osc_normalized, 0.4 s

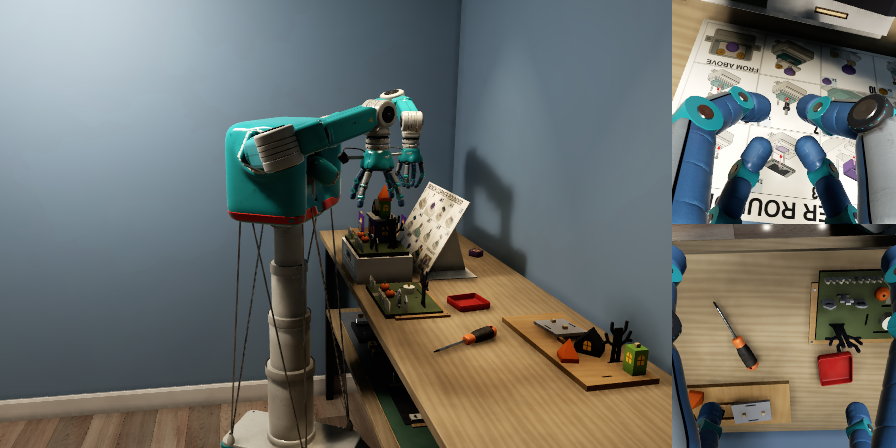R 382 -304 364, 0 1 -100, 30 95 1, 126, tips 0 -73 123, 72 0 123, 0 72 123, -72 0 123. L 344 267 308, 0 2 -100, -100 8 0, 26, tips 0 19 123, 20 0 123, 0 -20 123, -19 0 124. Base. Camera 783 -1767 658, -32 92 -23, 94 33 0

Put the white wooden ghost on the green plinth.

[0.000, 0.000, 0.000, 0.000, 0.000, 0.000, -1.00, 0.000, 0.000, 0.000, 0.000, 0.000, 0.000, 0.000, 0.000, 0.000, 0.000, 0.000, 0.000, -0.209, 0.664, -0.074, -0.012, 0.009, -0.065, 0.59, 0.000, 0.000, 0.000, 0.000, 0.000, 0.000, 0.000, 0.000, 0.000, 0.000, 0.000, 0.000, -0.002, 0.000, 0.001]
